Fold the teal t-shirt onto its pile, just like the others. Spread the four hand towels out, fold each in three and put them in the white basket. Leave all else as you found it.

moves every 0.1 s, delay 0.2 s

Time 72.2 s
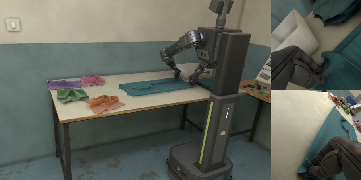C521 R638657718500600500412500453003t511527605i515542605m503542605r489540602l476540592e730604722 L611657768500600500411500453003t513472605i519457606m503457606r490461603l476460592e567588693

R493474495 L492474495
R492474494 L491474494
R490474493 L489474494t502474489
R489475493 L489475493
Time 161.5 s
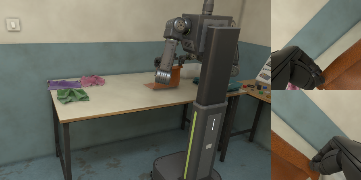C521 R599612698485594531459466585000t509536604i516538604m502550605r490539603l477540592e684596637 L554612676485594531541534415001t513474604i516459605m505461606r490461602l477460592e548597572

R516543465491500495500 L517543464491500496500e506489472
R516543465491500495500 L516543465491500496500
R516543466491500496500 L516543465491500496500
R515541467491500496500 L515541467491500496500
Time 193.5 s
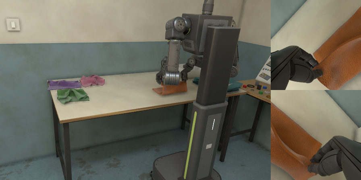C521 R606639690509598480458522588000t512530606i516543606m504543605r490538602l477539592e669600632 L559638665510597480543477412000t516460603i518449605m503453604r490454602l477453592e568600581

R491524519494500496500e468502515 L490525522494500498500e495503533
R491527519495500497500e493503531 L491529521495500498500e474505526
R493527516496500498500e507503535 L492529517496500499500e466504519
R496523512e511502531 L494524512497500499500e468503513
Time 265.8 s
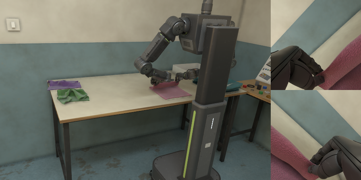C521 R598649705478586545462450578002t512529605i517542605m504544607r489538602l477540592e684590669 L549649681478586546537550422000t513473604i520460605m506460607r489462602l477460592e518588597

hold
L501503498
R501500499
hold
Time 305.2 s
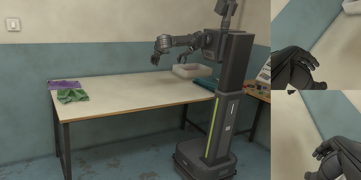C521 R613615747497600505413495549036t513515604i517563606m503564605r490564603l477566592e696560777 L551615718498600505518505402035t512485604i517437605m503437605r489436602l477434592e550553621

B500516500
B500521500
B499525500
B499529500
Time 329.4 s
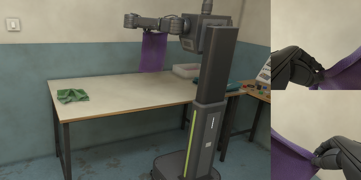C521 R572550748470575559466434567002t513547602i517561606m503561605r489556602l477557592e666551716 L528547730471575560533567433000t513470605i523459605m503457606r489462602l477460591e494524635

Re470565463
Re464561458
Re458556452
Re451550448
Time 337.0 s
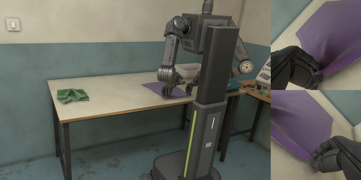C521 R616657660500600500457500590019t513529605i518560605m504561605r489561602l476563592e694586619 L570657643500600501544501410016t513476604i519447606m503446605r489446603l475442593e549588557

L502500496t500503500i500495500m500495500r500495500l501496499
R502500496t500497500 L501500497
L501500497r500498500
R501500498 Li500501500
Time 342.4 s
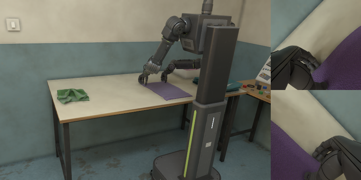C521 R576659738502600497457503590035t513515604i518563605m504563605r489564602l476565592e645592678 L529658713502600498543497410036t513485604i518437605m503437605r489436602l477435591e536593621

Rt500505500i500495500m500495500r500495500l500495500 Lt500495500i500505500m500505500r500505500l500506500
Lt500494500
Ri500495500m500495500r500495500l500495500 Li500505500m500505500r500505500l500506500
Rt500504500i500494500m500495500r500494500l500495500 Lt500494500i500505500m500505500r500505500l500505500
Rt500504500m500496500r500494500l500495500 Lt500499499i500505500m500505500r500505500l500505500
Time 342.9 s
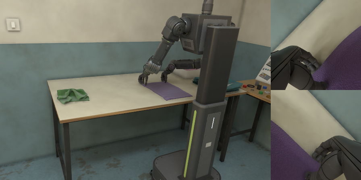C521 R576659738502600497457503590029t512517604i518559605m504559605r489559602l476561592e645592678 L529658713502600497543497410030t513484605i518441605m503441605r489441602l476440592e536593621

Rt500504500i500494500m500495500r500494500l501495500 Li500506500m500505500r500505500l501505500
Rt500505500i500494500m500496500r500494500l501495500 Li500506500m500505500r500505500l501505500
R501502500t500506500i500494500m500496500r500494500l500495500 Lt500499500i500506500m500505500r500505500l500505500
Rt501506500i500494500m500495500r500494500l500495500 Li500506500m500505500r500505500l500505500
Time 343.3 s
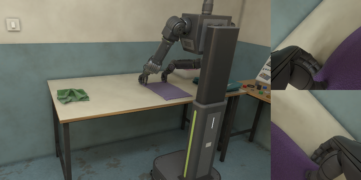C521 R576659738502600497457503590022t512518605i518553606m504553605r489553602l477555592e645592678 L529658713502600497543497410025t513485604i518447606m503447605r489447602l477446592e536593621

Rt501507500i500494500r500494500l500495500 Li500507499m500505500r500505500l500505500
Rt501507499i500494499m500495500r500494500l500495500 Li500507499m500505500r500505500l500505500
Rt500508500i500493499m500495500r500494499l500495500 Li500506499m500505500r500506500l500505500
Rt500508499m500495500r500494499l500495500 Li500504500m500505500r500506500l500505500
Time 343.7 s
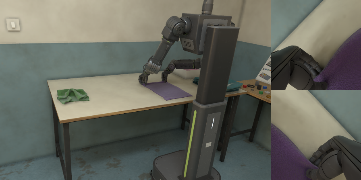C521 R576659738502600497457503590012t512522605i518546606m504548605r489545603l477549592e645592679 L529658713502600497543497410018t513485604i518455605m503453605r489453602l477452592e536593621

Rt500502500i500496499m500495500l500495500 Li500504499m500505500r500506500l500505500
Ri500496499m500495500l500495500 Lm500505500r500505500l500504500
Rm500494500 Lt500491499i499501499m500501499
Rt501513497i499496498m500498498 Lt501483497i499504498m500502498
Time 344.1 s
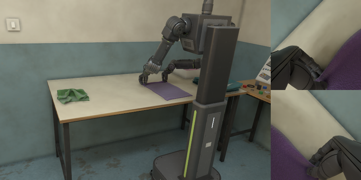C521 R576659738502600497457503590005t512524605i518541605m504543606r489539602l476543592e645592679 L529658713502600497543497410012t513484604i518460605m503459606r489460603l476458592e536593621

Rt502522494i499492497m500496497 L500503499t502475494i499508497m500504497
Rt503528490i498489495m500495496 Lt502477494i499509497m500505498
Li498509496
Rt503526490m501493496 Lt502479493i497510495m501506498
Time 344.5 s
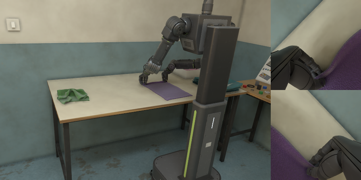C521 R576659738502600497457503590003t512526605i519540605m503542606r489539602l477540592e645592679 L529658713502600497543497410002t513476604i519462604m503461604r489462603l476460592e536593621

Lt501478493
hold
Rt503526490m501492496 Lt502478493i498512495
hold
hold
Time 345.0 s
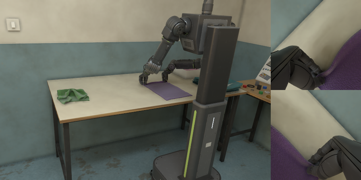C521 R576659738502600497457503590002t513526605i520540605m503542606r489539602l477540592e645592679 L529658713502600497543497410000t513475604i518461604m502463605r489462603l476460592e537593621

Lt502478492
R501501499 L501502499
R502495497501500501500 L502497497501500501500
R503488495502500501500 L503489495502500501500
R505478491504500502500 L505480491504500502500
R507471486506500503500 L507472486506500503500e493504476
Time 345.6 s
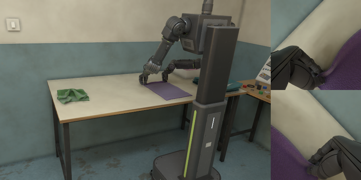C521 R576658738501600498457503590002t513526605i520540605m503542606r489538602l477540592e647593678 L529658713501600498543497410000t513474604i519461604m502463605r489462603l476460592e536594620

R510468482507500503500 L509470482507500503500
R511470480507500503500 L510471481508500503500
R512472477508500504500 L511473479508500504500
R513474475508500504500e530506481 L512475477508500504500
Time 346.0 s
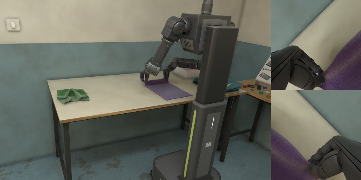C521 R578648734498600505457495590002t513527605i520540605m503542606r489538602l477540592e655596673 L531649709498600505543505410000t513474604i519461605m502463605r489462603l476460592e535595611

R516476472509500504500e531505478 L514478474509500505500
R517480469510500504500e531504475 L516481471510500504500
R518487467511500505500 L517487470511500505500
R518493466511500506500t502526490 L517494469511500505500
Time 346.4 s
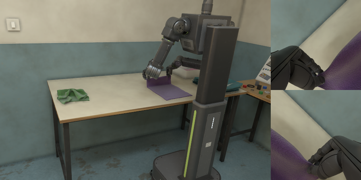C521 R583640726493599514457484589002t513527605i520540605m503543606r489538602l477540592e665597666 L535641701493599515543516411000t513474604i519461605m502463605r489462603l476460592e536597599

R519499466512500506500 L517500468512500506500
R519504465513500506500 L518504467513500506500
R519508466513500506500 L518507468513500506500
R518510467513500506500i496488494 L517509469512500506500e528498462
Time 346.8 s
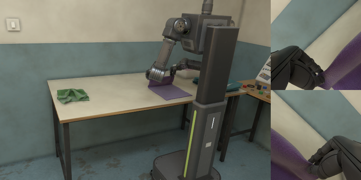C521 R589639716487595527459470586002t513527605i520540605m503543607r489538602l477540592e674598655 L541640692487595527541530414000t513474604i519461605m502462605r489462603l476460592e541597586

R516514470512500505500e516496464 L516513472511500505500e529497467
R514519473510500505500 L514518475511500505500e531497473
R512525476509500504500 L513523477510500504500e533497479
R511530478508500504500 L512527480509500504500e531498485
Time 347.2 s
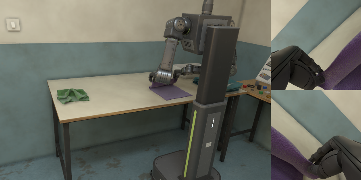C521 R594642706481590540461456581002t513528605i520542605m503543607r489538602l477540592e680597642 L546643683481590540539544419000t514473604i519460605m502462605r489462603l476460592e551597574

R509529482507499503500 L510527483506500503500e523499492
R507524486505499502500 L508523488504500503500e513500497
R504515492 L505515493e506500500
Le502500500
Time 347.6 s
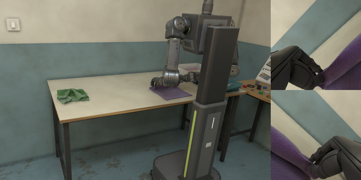C521 R597651700477586547463448577002t513528605i520542605m503543607r489538602l477540592e681597636 L549652678478586547537552423000t514473604i519460605m502462605r489462603l476460592e559596571

R500503499 L501503499501500500500
hold
hold
hold
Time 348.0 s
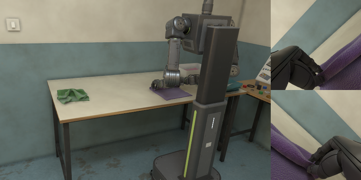C521 R598653700477585547463447577002t513528605i520542605m503543607r489538602l477540592e680597636 L550654677477585548537553424000t514473604i519460605m502462605r489462603l476460592e559596571

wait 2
Rt502522492i497489495m501493496r500502501l499502500 L500500499499500500500t501482494i497509496m501503498r500497500l500498500
R501500500498500499500t501508496i498501499m500504498r500507501l498509501 L500500499498500499500t500493498i499497500m500493500r499489501l498491501
R501500499497500499500t500493499i498515500m500512499r499519501l500518501 L500500499496500498500t500507500i500482501m501479500r499481501l498482501
R501500499496500498500t500487500i498519501m500521501r499521501l500520500 L500500499495500498500t500512501i502481501m501475502r500482500l501478500
R500500499495500498500t500484500i499517499m500516499r501514500 L500500499495500498500t500514501i501482500m501485500
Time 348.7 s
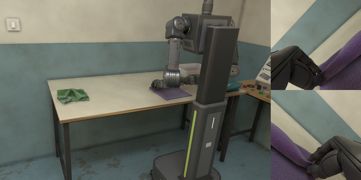C521 R598654700478586546463448577004t512529604i521544605m504547606r489543603l475545592e680597636 L550654677477585547537552423002t512472604i516457606m502458605r489456603l475455592e560596571

R500500499494500497500t500491501i498511500m500508499r501507499l500509499 L500500499495500498500t500508500i500490499m501492499r501493499l502493499
R500500499494500497500t500497500i498504500r501504499l501505499 L500500499495500497500i500496499r501494499l501497499
R500500499495500497500 L500500500495500497500m500498500
R500500499496500498500t500501500 L500500499495500498500
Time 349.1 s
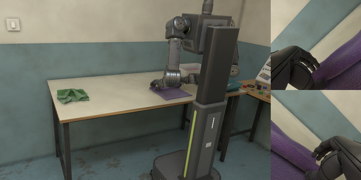C521 R598654699480589542461454580036t512515605i518563605m503563605r490561603l476563592e680597636 L550654676480589542539546420034t513485604i518437605m503438605r489440602l477436592e560596571

R500500499497500499500r500501500 L501500499496500498500
R501500499498500499500
hold
hold
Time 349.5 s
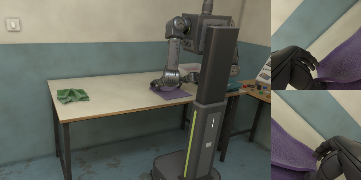C521 R598654699482591538460458582035t513515605i517563606m503563605r490563602l477565591e681597637 L550654676482591537540541418036t513485604i518437605m503437605r490436602l477435591e558596571

hold
hold
R502499495497500499500 L502499495498500499500
R505499489495500498500 L504499489495500498500
R508498481492500497500 L508498481492500497500
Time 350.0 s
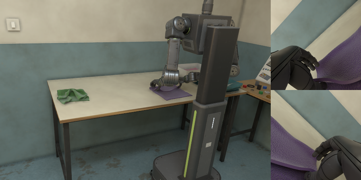C521 R598654699483591537460459582035t513515605i517563606m503563605r490563602l477565591e681597637 L550654676483591537540541418036t513485604i518437605m503437605r490436602l477435591e558596571

R511498474490500495500 L512498475490500496500
R514496469488500495500 L516496469489500495500
R515495465488500494500 L519495464488501494500
R515493461487500494500 L523493461487501494500
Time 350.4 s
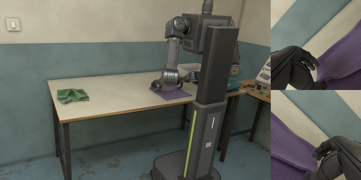C521 R601653692486595529459468585035t513515605i517563606m503563605r490563602l477565591e685595634 L553654670486595529542532415036t513485604i518437605m503437605r490436602l477435591e556594566

R515491458488500494500 L526491458487500494500
R516492457489500495500 L527492457488500495500
R517495457490500495500e516487484 L525495457490500495500
R517500459492500496500e515487484 L522500459492500496500
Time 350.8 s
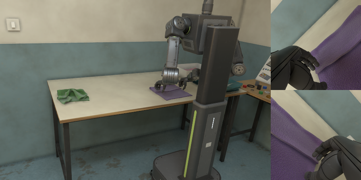C521 R606651680493599515457483589035t513515605i517563606m503563605r490563602l477565591e690592629 L561651657493599516543517411036t513485604i518437605m503437605r490436602l477435591e556590558

R517505462493500497500e514487485 L519505462494500497500
R514508468e511489486 L515508469495500498500
R511509475497500499500 L511509476
R507506485 L507507485
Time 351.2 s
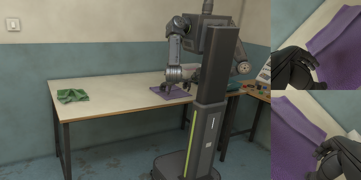C521 R612651666497600507457493590035t513515605i517563606m503563605r490563602l477565591e695587624 L568651644497600507543508410036t513485604i518437605m503437605r490436602l477435591e559584550

hold
L501501498
hold
hold
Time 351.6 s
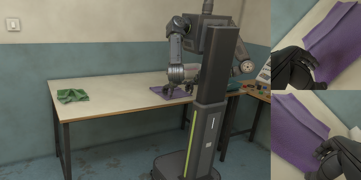C521 R615653661497600505457494590035t513515605i517563606m503563605r490563602l477565591e696586622 L571654638498600505543506410036t513485604i518437605m503437605r490436602l477435591e560583548

hold
R500507502 L499506500
R500513504 L498513500
R500515504 L498515500e498504505
R500513503 L499514500
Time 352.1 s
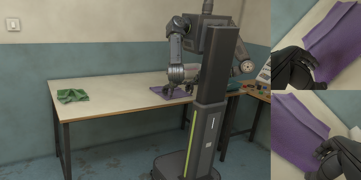C521 R615654661497600505457494590035t513515605i517563606m503563605r490563602l477565591e696586623 L570654638498600505543506410036t513485604i518437605m503437605r490436602l477435591e560583549

R500510501 L500510500
R500507500 L500507500
R500504500
R500503500
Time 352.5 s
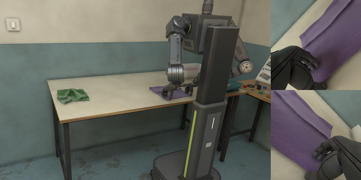C521 R615658662497600505457494590035t513515605i517563606m503563605r490563602l477565591e694587623 L570658639498600505543506410035t513485604i517437605m503437605r490436602l477435591e560584550

Lt500500501
Ri501500499
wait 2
Rt500505500i500496500m500495500r500495500l500494500 Lt500495500i500504500m500505500r500505500l500506500
hold
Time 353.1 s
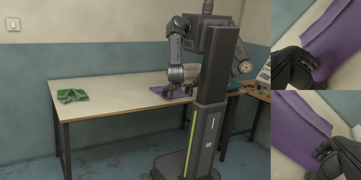C521 R615659662497600505457494590035t512516604i518563605m503564605r490563602l477565591e694587623 L570658638498600505543506410035t513484605i517436605m503436605r490436602l477435591e560584550

Rm500495500r500495500l500494500 Li500504500m500505500l500505500
Rt500506500i500496500m500495500r500495500l500495500 Lt500495500i500504500m500505500r500504500l500505500
Ri500496500m500495500r500495500l500495500 Lt500494500i500504500m500505500r500504500l500505500
Rt500505500i500496500m500495500r500495500l500495500 Li500504500m500505500r500504500l500505500
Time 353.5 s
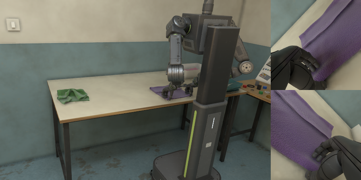C521 R615659662497600505457494590028t512518605i518559605m503558605r490557602l477558591e694587623 L570658638498600505543506410029t512483605i517441605m503442605r490442602l477441591e560584550

Rt500506499i500496500m500495500r500494500l500495500 Lt500493499i500504500m500505500r500504500l500505500
Rt500506499i500496500m500495500r500494500l500495500 Lt500493499i500504500m500504500r500504500l500504500
Ri500496500m500495500r500494500l500495500 Li500504500m500504500r500504500l500505500
Rt500504500i500496500m500496500r500494500l500495500 Lt500495500i500504500m500504500r500504500l500504500
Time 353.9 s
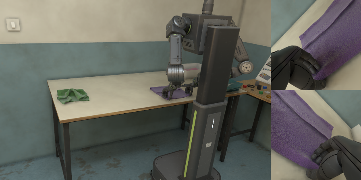C521 R615659662497600505457494590017t512524604i518554605m503553605r490550602l476552592e694587623 L570658638498600505543506410019t512478604i517445605m503447605r490447602l477448591e560584550

Rt500503500i500496500m500496500r500494500l500495500 Lt500496500i500504500m500504500r500504500l500505500
Rt500503501i500496501m500496501r500494499l501495500 Lt500496500i500505500m500504500r500504500l500505500
Rt500504500i500496500r500494499l501495500 Lt500496500i500505500m500504501r500505500l500505500
Rt500505500i500495500m500496501r500495500l500495500 L500504499t500496500i500505500m500504501r500505500l500505500
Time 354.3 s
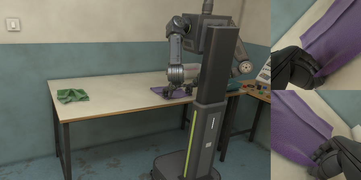C521 R615659662497600505457494590009t513527604i518550605m503547605r490543603l476546592e694587623 L570658639498600506543506410010t512473604i517449605m503451604r490452602l476454592e560584550

Rt500506500i500494500m500495500l500496500 Lt500495500i500505500m500504500r500505500l500505500
Rt500506500i500494500 Lt500494500i500506500m500505500r500505500
Rt500508499i500493498m500501500 Lt501493500i500502500m500499500r500505500l501502500
Rt501508498m500498499 Lt501495499i500503499m500501500l501500500
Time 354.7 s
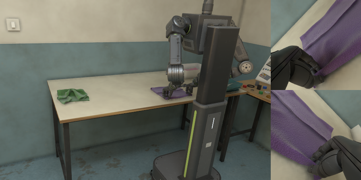C521 R615658662497600505457494590004t512529606i518546606m503544606r489539603l477540592e694587623 L570658639497600506543506410004t512471605i517453606m503455605r490458602l476459592e560584550

Rt502517494i499491496m500495498r500499499 Lt501486496i500508498m501504499r500503500l501500500
Rt503524491i498486495m500493498 Lt502479492i499513496m501507498
Rt503526489i498485494m500492497 Lt503474489i499516494m501508497
Lm500508497
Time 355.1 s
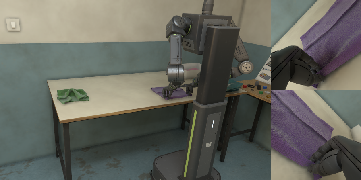C521 R615658662497600505457494590002t512530606i518545606m503544605r489539602l477540592e694587623 L570658639497600506543506410002t512470606i517455606m504455606r490461603l477460592e560584550

Rm501493497
hold
hold
R500496502498500499500 L499497501498500499500
R498488505497500498500 L497489504497500498500
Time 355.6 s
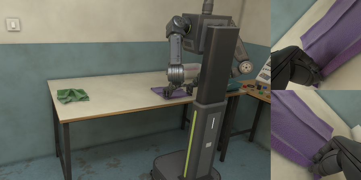C521 R615658662497600505457494590001t511530606i516544606m503544605r489539602l477540592e694587623 L570658639497600506543506410001t512469606i517456606m503455606r489461603l477460592e560584550

R496478509496500498500 L495479509495500498500
R494471513495500497500 L493471514495500498500
R492469517495500497500 L492469517494500498500
R491469519494500497500 L491469519494500497500
